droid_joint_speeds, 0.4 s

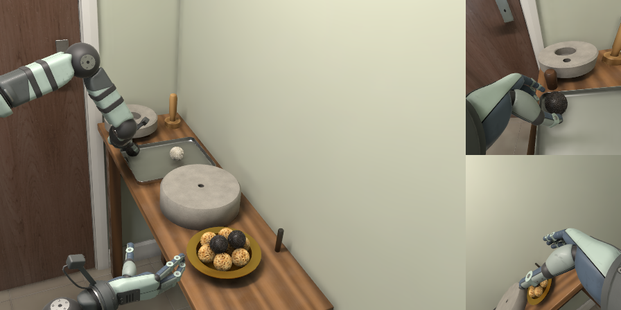R joints 141 59 -5 121 -53 6 3, 515 -217 291, 32 95 5, 95 -31 -3, 81, tips 13 -10 103, 18 89 104, 3 90 105, -11 90 102. L joints 115 32 2 95 59 8 111, 416 567 47, 42 42 -80, 71 -71 0, 38, tips 13 -4 105, 13 -73 105, 5 -37 62, -8 -34 55. Torso joints 676. Base. Camera 520 -959 974, 14 84 -52, 99 -10 9

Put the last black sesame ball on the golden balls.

[0.00, 0.00, 0.00, 0.00, 0.00, 0.00, 0.00, 0.00, 0.000, 0.000, 0.000, 0.000, 0.000, 0.000, 0.000, 0.000, 0.000, 0.000, 0.000, 0.000, -0.13, 0.00, 0.01, -0.16, -0.06, -0.02, -0.04, 0.62, 0.000, -0.005, 0.000, 0.000, 0.012, 0.000, 0.000, 0.000, 0.000, 0.000, 0.000, 0.000, 0.000, 0.000, 0.000, 0.000]
